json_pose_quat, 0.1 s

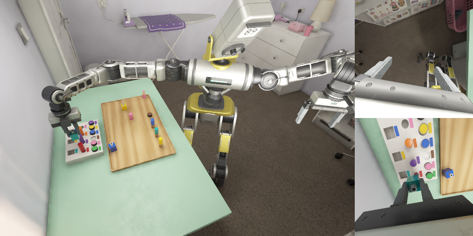R 375 -621 143, -1 2 -100, -53 84 2, 29. L 282 372 297, 0 0 -100, 0 -100 0, 110. Base. Camera 892 -84 781, -74 -10 -67, -15 99 3
{"right": {"position": [0.375, -0.621, 0.143], "rotation": [0.001, 0.278, -0.960, -0.009], "gripper": 0.029}, "left": {"position": [0.282, 0.372, 0.297], "rotation": [0.000, -1.000, 0.000, 0.000], "gripper": 0.110}, "base": [0.000, 0.000, 0.000]}

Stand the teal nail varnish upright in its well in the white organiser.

{"right": {"position": [0.400, -0.651, 0.125], "rotation": [-0.003, 0.274, -0.962, 0.001], "gripper": 0.000}}
